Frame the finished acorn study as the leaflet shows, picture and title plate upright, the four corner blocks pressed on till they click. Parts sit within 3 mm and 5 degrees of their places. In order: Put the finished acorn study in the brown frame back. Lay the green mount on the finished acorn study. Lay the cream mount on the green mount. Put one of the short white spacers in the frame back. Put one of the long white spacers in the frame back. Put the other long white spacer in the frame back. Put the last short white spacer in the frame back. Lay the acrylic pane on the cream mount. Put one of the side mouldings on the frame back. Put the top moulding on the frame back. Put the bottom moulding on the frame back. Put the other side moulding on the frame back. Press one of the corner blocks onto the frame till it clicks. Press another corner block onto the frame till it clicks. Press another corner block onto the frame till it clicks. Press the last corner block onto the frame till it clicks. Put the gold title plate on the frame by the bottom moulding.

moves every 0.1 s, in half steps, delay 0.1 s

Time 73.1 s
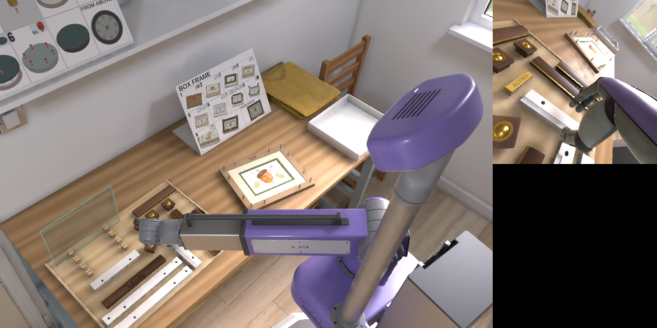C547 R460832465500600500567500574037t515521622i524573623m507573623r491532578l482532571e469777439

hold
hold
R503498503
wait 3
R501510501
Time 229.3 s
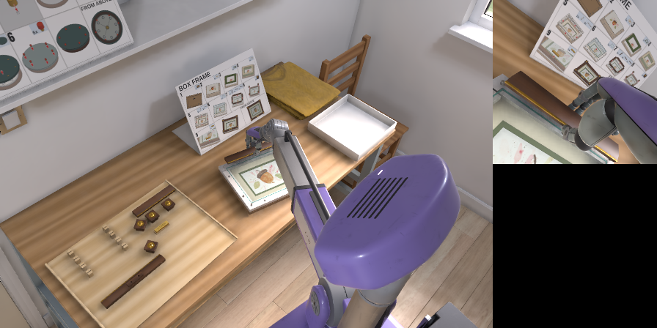C547 R522828576498600502449497586025t516525622i523566623m506566623r492528564l483531557e545774528

hold
R501498499
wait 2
R501498499499500501500
R503498500499498504500
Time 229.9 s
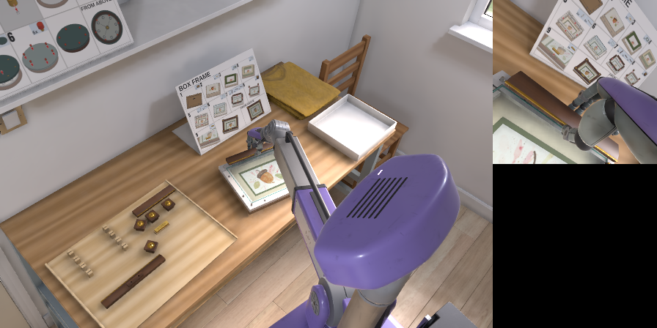C547 R523829576499600502449498586025t516525622i523566623m506566623r492528564l483531557e546775528

R503502500
R501506499
R500508497
R500508497
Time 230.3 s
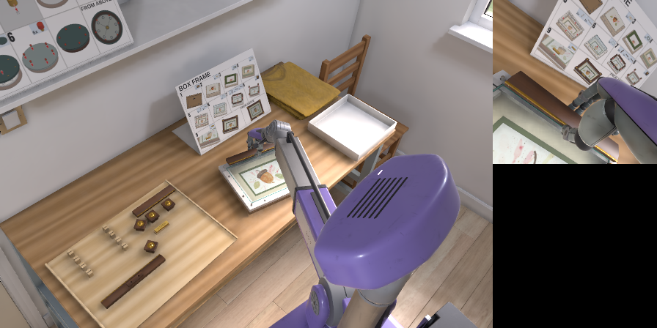C547 R523830576497600501448497585025t516525622i523566623m506566623r492528564l483531557e547776529

R501508499
R501508499
R501508499
R501508499
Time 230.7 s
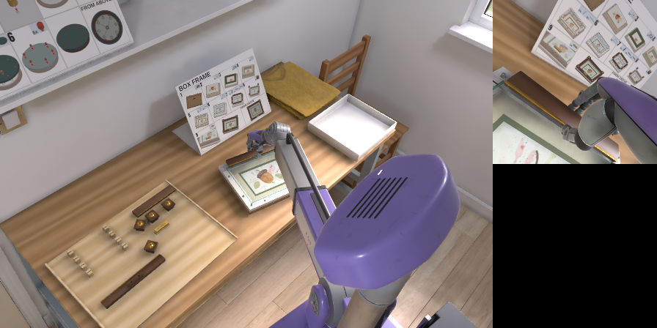C547 R523832576497600501448497585025t516525622i523566623m506566623r492528564l483531557e547778529

R501508499
R501506499
R500504500
hold
